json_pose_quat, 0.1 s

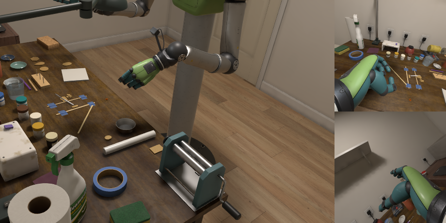R 594 -197 311, 84 54 4, 48 -78 40, 96, tips 15 -12 123, 21 106 124, 4 106 125, -13 107 122, -28 104 102. L 575 255 158, 40 -60 -69, -88 -47 -10, 8, tips 17 -29 105, 19 -60 105, 6 -43 73, -10 -40 65, -21 -39 59. Camera 1124 1165 764, -54 -63 -57, -80 59 11
{"right": {"position": [0.594, -0.197, 0.311], "rotation": [0.057, -0.611, -0.324, -0.720], "gripper": 0.096, "thumb": [0.015, -0.012, 0.123], "index": [0.021, 0.106, 0.124], "middle": [0.004, 0.106, 0.125], "ring": [-0.013, 0.107, 0.122], "little": [-0.028, 0.104, 0.102]}, "left": {"position": [0.575, 0.255, 0.158], "rotation": [0.163, 0.780, -0.487, 0.359], "gripper": 0.008, "thumb": [0.017, -0.029, 0.105], "index": [0.019, -0.060, 0.105], "middle": [0.006, -0.043, 0.073], "ring": [-0.010, -0.040, 0.065], "little": [-0.021, -0.039, 0.059]}}

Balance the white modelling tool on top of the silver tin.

{"left": {"position": [0.601, 0.219, 0.130], "rotation": [0.147, 0.787, -0.524, 0.290], "gripper": 0.010, "thumb": [0.017, -0.029, 0.106], "index": [0.018, -0.063, 0.107], "middle": [0.006, -0.043, 0.074], "ring": [-0.010, -0.040, 0.066], "little": [-0.021, -0.039, 0.060]}}
